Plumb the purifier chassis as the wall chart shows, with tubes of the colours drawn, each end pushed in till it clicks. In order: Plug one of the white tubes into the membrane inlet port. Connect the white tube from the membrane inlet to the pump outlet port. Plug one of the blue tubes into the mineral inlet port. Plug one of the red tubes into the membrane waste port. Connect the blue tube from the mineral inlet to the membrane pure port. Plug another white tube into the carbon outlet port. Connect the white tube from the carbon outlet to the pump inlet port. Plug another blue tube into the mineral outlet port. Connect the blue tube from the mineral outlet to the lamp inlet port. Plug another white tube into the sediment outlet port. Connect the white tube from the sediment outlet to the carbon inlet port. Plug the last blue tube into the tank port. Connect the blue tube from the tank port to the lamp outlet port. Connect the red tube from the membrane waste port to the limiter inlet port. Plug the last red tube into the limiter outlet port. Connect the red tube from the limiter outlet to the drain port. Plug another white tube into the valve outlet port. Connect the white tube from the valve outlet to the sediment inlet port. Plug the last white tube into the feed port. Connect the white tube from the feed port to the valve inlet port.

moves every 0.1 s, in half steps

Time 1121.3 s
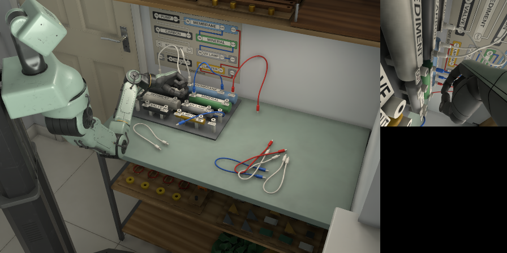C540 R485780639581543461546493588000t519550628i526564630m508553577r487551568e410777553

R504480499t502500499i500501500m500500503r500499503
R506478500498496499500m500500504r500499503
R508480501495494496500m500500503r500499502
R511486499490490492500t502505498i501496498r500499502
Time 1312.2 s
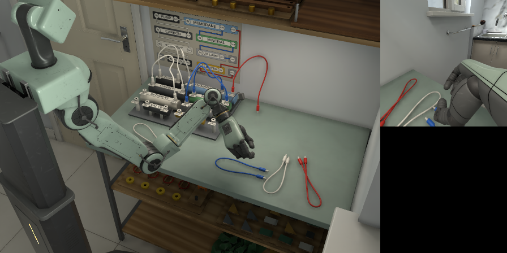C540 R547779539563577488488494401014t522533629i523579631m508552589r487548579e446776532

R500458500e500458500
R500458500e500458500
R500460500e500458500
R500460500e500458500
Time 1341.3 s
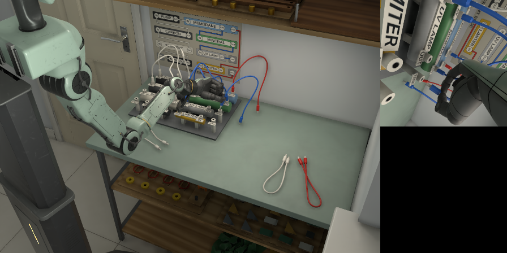C540 R529776623592530476517523596000t526545630i528562631m508554576r487552567e425755537

hold
hold
hold
hold
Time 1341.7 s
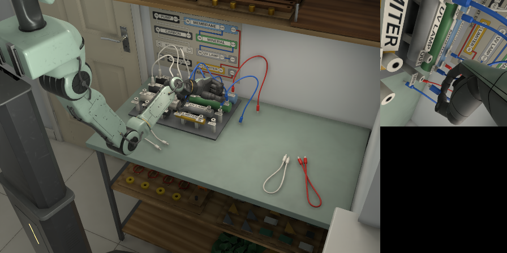C540 R529776623592530476517523596000t526545630i528562631m508554576r487552567e425755537

hold
hold
hold
hold
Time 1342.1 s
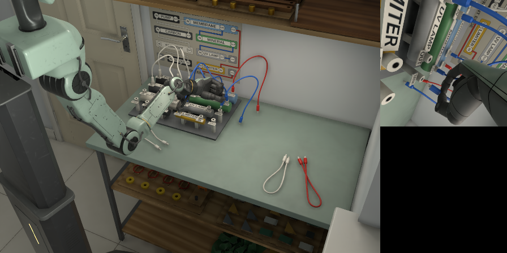C540 R529776623592530476517523596000t526545630i528562631m508554576r487552567e425755537

hold
hold
hold
hold
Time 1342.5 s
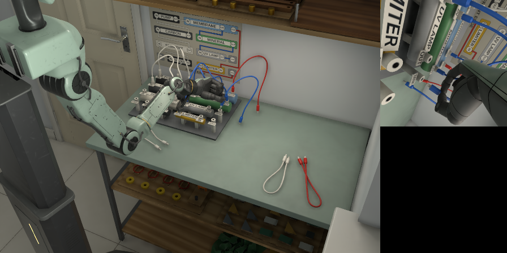C540 R529776623592530476517523596000t526545630i528562631m508554576r487552567e425755537

hold
hold
hold
hold
hold
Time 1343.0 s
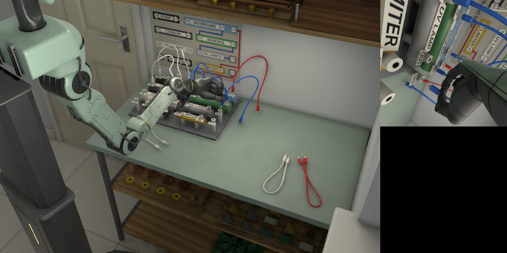C540 R529776623592530476517523596000t526545630i528562631m508554576r487552567e425755537

hold
Ri500489493
hold
hold
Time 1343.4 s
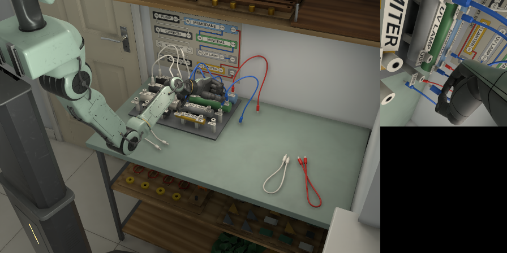C540 R529776623592530476517523596000t525545630i525562631m508554576r487552567e425755537

hold
hold
R500500500500502500500
R494504498499512497500
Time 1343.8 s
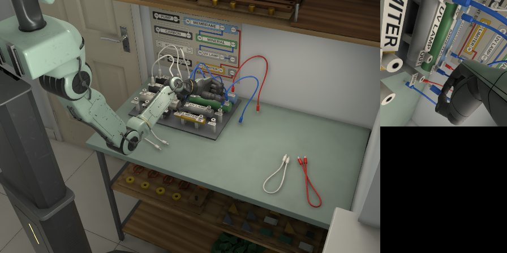C540 R529776622592530475519523595000t525545630i525562631m508554576r487552567e425755537

R490508499499520496500
R490510499499520496500t499515492i503487492
R492510499499516497500t499517490i503485490
R496508499499510497500
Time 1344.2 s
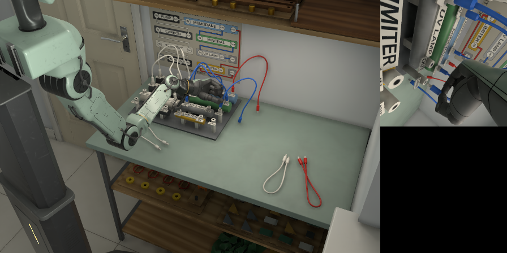C540 R527778622588528462532523592000t525545630i525562631m508554576r487552567e425753541

R500506500t499514492i503488492
R504504501t499513492
R506504502i503488493
R508504501
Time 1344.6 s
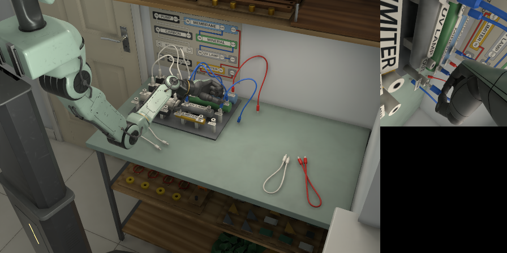C540 R527779622588527462533523592000t525545630i525562631m508554576r487552567e425753542

R508504501
R508502501
R506504502
R504504501
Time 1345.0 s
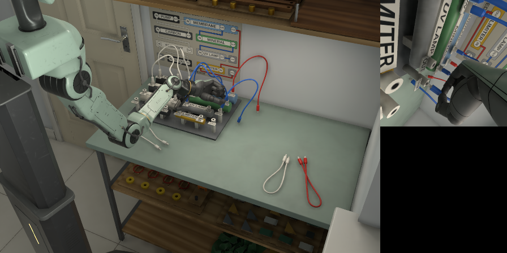C540 R529780622588527462533523592000t525545630i525562631m508554576r487552567e426752543

Rt499515492i503487492
R502504501t499517490i503485490
R500504500t500519488i504483488
Rt500522486i504481486
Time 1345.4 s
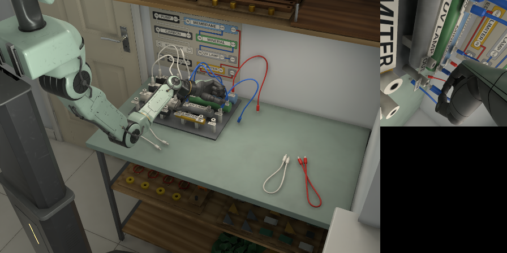C540 R529780622588527462532523592000t525545630i525562631m508554576r487552567e426752543

Rt501524485i505479485
Rt501526483i505478483
hold
hold
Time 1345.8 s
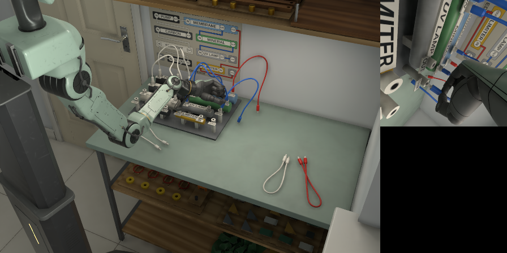C540 R529780622588527462532523592000t525546630i525562631m508554576r487552567e426752543

hold
hold
R502502501i505477483
R502498501
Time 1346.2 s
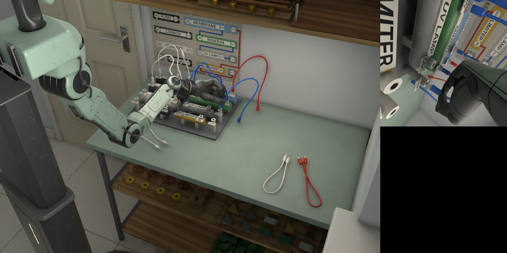C540 R529780622588528462532523592000t525546630i525562631m508554576r487552567e426752543

R498496499
R492494497
R487494495t500522486i504480486m500500499
R487494495t500518489i504484489m500501498r499501499
